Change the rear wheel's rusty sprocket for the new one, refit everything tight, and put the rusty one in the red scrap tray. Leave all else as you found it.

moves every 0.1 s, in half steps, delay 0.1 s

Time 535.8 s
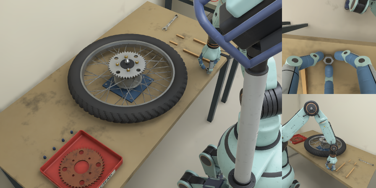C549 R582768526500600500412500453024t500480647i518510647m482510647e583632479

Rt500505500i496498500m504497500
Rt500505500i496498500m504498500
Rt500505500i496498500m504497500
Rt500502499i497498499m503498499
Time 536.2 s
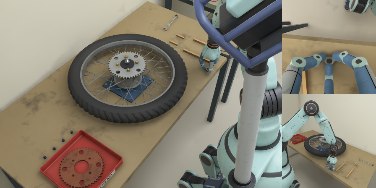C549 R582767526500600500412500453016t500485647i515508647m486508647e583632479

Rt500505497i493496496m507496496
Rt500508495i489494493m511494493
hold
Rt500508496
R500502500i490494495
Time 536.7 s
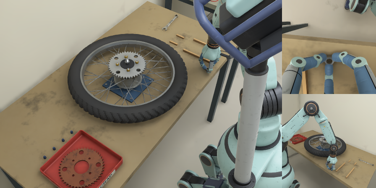C549 R582768526500600500412500453014t500486646i514508646m487508646e583632479

hold
hold
R490478497500496500500
R477452495500490500500
R456434490500478500500
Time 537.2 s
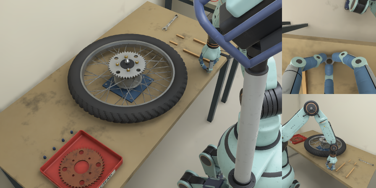C549 R581766526500600500412500452014t500486646i514508646m487508646e583631478

R440426488500464500500
R430422487500456500500
R425418484500452500500
R425418484500452500500
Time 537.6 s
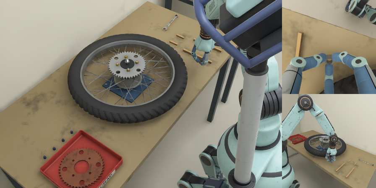C549 R569750524500600500427500432014t500486646i514508646m487508646e580623466

R425420484498452500500
R419424484498452500500
R415430483500450500500
R407446480500448500500
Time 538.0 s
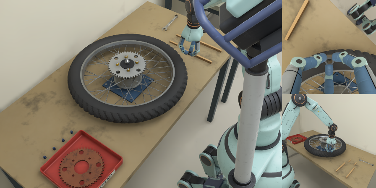C549 R552733520500600500456500410014t500486646i514508646m487508646e578618455

R398464479498446500500
R394480480498448500500
R392488480498448500500
R390492478498450502500
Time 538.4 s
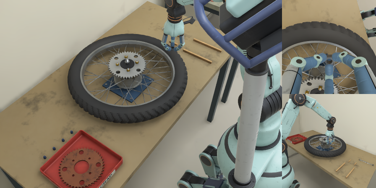C549 R531724515501600500495500400014t500486646i514508646m487508646e573619452

R390494476500450502500
R394494478500450502500
R398494479500452502500
R409496482500456502500
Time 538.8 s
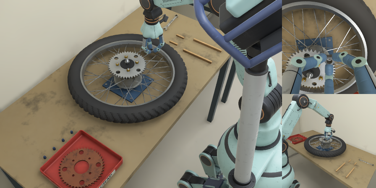C549 R507722510501600500534500406014t500486646i514508646m487508646e563624454

R419496482500460500500
R434496487498464500500
R446498489498472502500
R459502491500482502500
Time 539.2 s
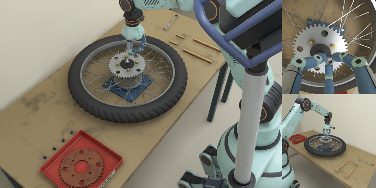C549 R489721506501600500561499421014t500486646i514508646m487508646e554630456

R473504493
R485504496500498500500
hold
R500500502500500502500
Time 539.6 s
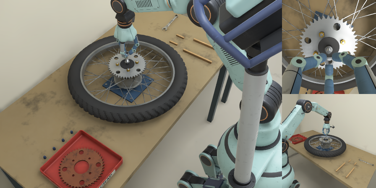C549 R482721504501600500568500426014t500486646i514508646m487508646e550633457

Ri489494494m509494495
hold
R500502500
R500516502
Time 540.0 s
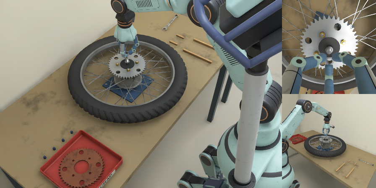C549 R482721504500600500568500427014t500486646i514508646m487508646e550633457

R500530502
R498528502
R498518500
R500510500
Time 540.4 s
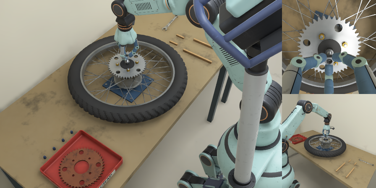C549 R482726505500600500568500426014t500486646i513508646m487508646e549634458

R500506500
R500506500
R500506500
R500504500
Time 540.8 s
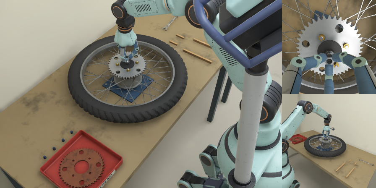C549 R482728505500600500568500426014t500486646i513508646m487508646e549635458

hold
hold
R500504500
R500508500
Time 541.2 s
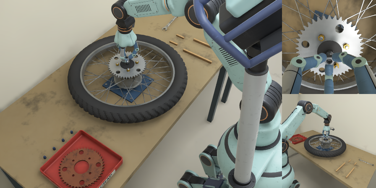C549 R482729505500600500568500426014t500486646i513508646m487508646e549635458

R500508500
R500506500
R500504500
hold
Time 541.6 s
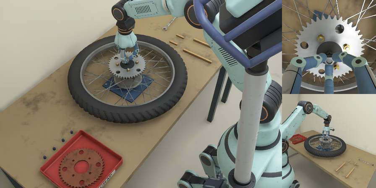C549 R482730505500600500568500426014t500486646i513508646m487508646e548635458

hold
R500502500500546500500t500512494i485491491m515491492
R500502500500592500500t500515492i481489488m518489489
R500502500500608500500m518489489
R500502500500612500500
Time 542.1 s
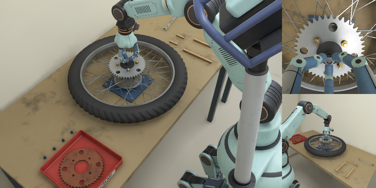C549 R482730505500600500540500408014t500486646i514507646m487508646e548635458

R500502498500612502500
R500502498500612502500
R498502498500610500500
R498502500500610500500
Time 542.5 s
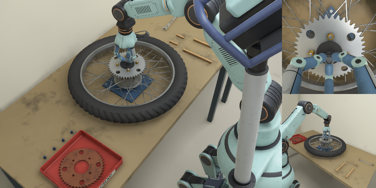C549 R482730505500600500457500410013t500486646i513507645m487507646e548635458

R498502500500610502500
R500502498500610502500
R498502498500610502500
R498502498500610502500
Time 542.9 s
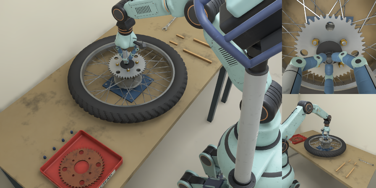C549 R482730505500600500404500471013t500486646i513507645m487507646e548635458

R498502500500610502500
R498502500498610502500
R498502500498610502500
R498502500500610500500
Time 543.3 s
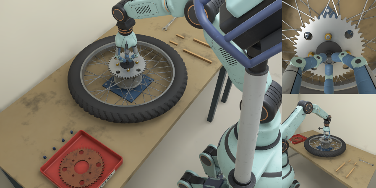C549 R482730505500600500414500551013t500486646i513507645m487507646e548635458

R498502500500610500500
R498502500500610502500
R498502500500612502500
R498502500500612502500
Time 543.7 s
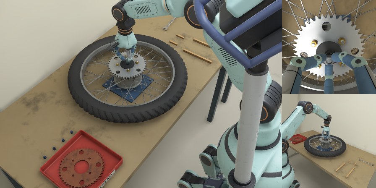C549 R482730505500600500480500598013t500486646i513507645m487507646e548635458

R498502500500610500500
R500502500500610500500
R500502500502610502500
R500502500502612502500
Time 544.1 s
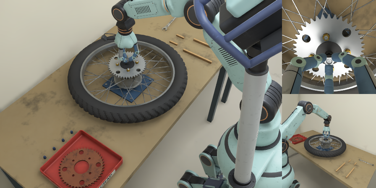C549 R482730505500600500560500580013t500486646i513507645m487507646e548636458

R500502500500610500500
R500502500500610500500
R500502500500610502500
R500502498500604502500
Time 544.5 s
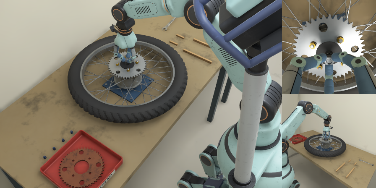C549 R482730505500600500600500509013t500486646i513507645m487507646e548635458

R500502498500564500500
R500502500500522500500i480491489m517488489
hold
hold
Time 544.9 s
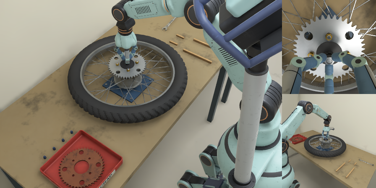C549 R482731505500600500592500460013t500486646i513507646m487507646e548635458

Rt500508496i490495495m509494495
R500500498t500501500i500499500m501500500
Rt500498500i502501500m498501500
Rt500496500i503502500m497502500
Rt500494500i504503500m495503500
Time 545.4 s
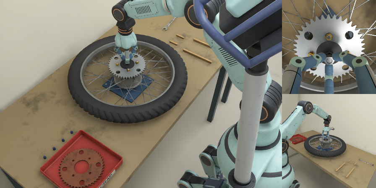C549 R482730504500600500592500460017t500484646i516508646m486508646e548635458

R500500500t500494500i505504500
Rt500496500i503502500
hold
Rm499501500
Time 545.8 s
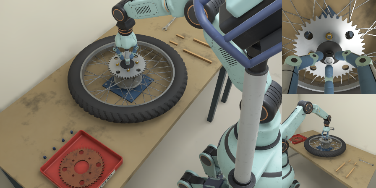C549 R482730504500600500592500460028t500478646i520511646m481511646e548635458

hold
R500500500500474500500
R500500500500428498500
R500502500500398498500
R500502500500386500500
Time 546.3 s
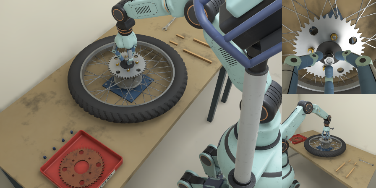C549 R482730504500600500600500495029t500478646i520511646m481511646e548635458

R500500500500386500500
R500500500500386498500
R500500500500386498500
R500500500500386500500
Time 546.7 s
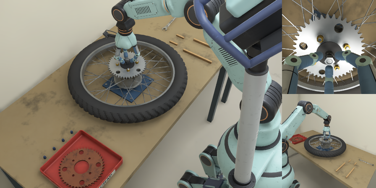C549 R482731504500600500568500573029t500477646i520511646m481511646e548635458

R500500500500384500500
R500500500500386498500
R500500500500386498500
R500500500500384498500
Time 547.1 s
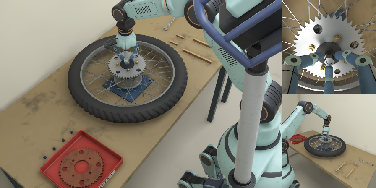C549 R482731504500600500488500599029t500478646i520511646m481511646e548635458

R500500500500384498500
R500500500500386498500
R500500500498386500500
R500500500498386500500
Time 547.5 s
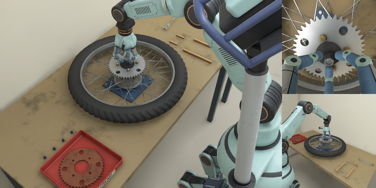C549 R482731504500600500416500555029t500477646i520511646m481511646e548635458

R500500502500384498500
R500500500502386498500
R500500500500386500500
R500500500500384500500
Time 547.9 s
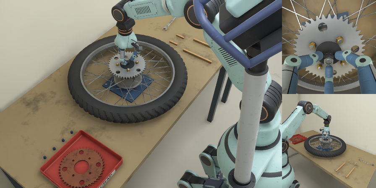C549 R482731504500600500404500471029t500477646i520511646m481511646e548635458

R500500500500386498500
R500500500500384498500
R500500500500386500500
R500500500500386500500
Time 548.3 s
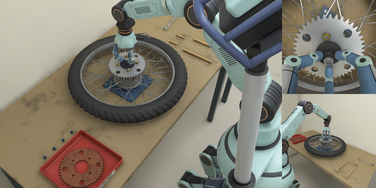C549 R482731505500600500461500408029t500477646i520511646m481511646e548635458

R500500500500410498500
R500500500500458500500
hold
hold
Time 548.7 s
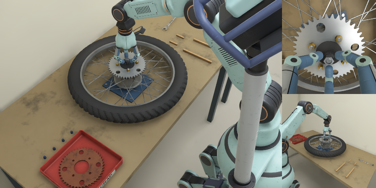C549 R482731504500600500512500401029t500477646i520511646m481511646e548635458

hold
Rt500504500i496498500m503498500
hold
Rt500504500m503498500
Rt500504500i496498500m504498500
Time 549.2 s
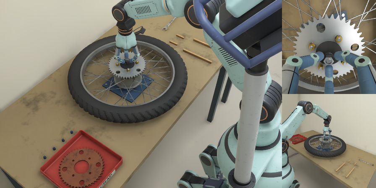C549 R482731504500600500511500401024t500480646i517510646m483510646e548635458

Rt500504500i496498500
Rt500504500m504498500
Rt500499500i496498500m504498500
Rt500501500i499499500m500499500
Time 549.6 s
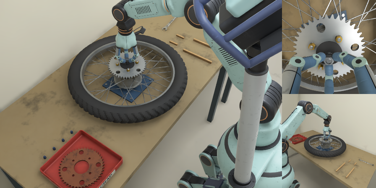C549 R482731505500600500511500401017t500484647i514508647m486508647e548635458

Rt500507497i492495496m507495496
Rt500514494i485491491m514492491
Rt500517491i480489487m519489487
hold
R500500500500526500500m518490489
R500500500500572500500
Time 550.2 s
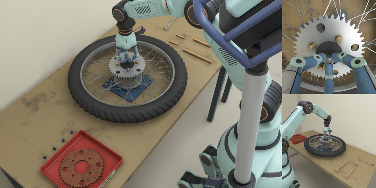C549 R482731505500600500508500400013t500485646i513507646m488507645e548635458

R500500498500604500500
R500500498500612500500
R500500500500614500500
R500500500500614502500
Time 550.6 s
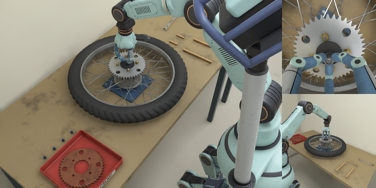C549 R482731505500600500437500422013t500485646i513507646m488508646e548635458

R500500498500614502500
R500500498500616500500
R500500498500614500500
R500500498500616502500
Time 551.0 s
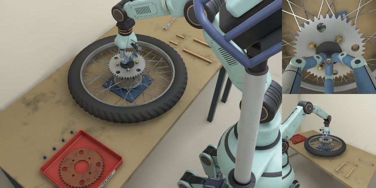C549 R482731505500600500400500498013t500485646i512507646m488508646e548636458

R500500498500616502500
R500498500500616502500
R500500498500614502500
R500500498500614502500
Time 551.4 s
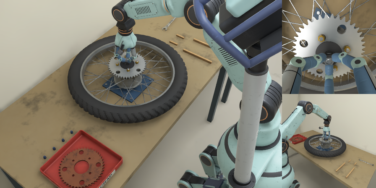C549 R482731505500600500434500575013t500485646i512508646m488508646e548635458

R500498498500616500500
R500500498500614500500i482488488m518488488
R500500500500614502500
R500498500500616502500
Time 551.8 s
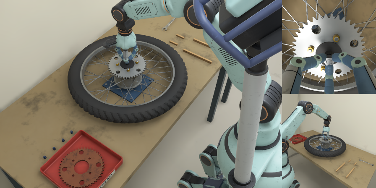C549 R482731505500600500515500599013t500486646i512508646m488508646e548636458

R500500498500616502500
R500500498500614502500
R500498498500614502500
R500498500500614500500
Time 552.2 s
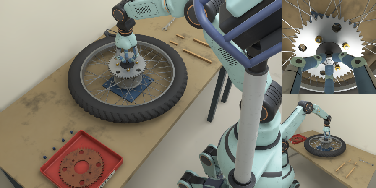C549 R482731505500600500586500552013t500486646i513507646m488508646e548635458

R500500500500614500500
R500500498500614502500
R500498498500590502500
R500498500500542500500
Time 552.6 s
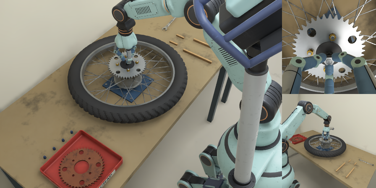C549 R482731505500600500595500470013t500485646i513507646m488508645e548635458

hold
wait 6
Rt500508496i490494494m509494495
R500496500t500499500i499500500m501500500
Rt500498500i502501500m498501500
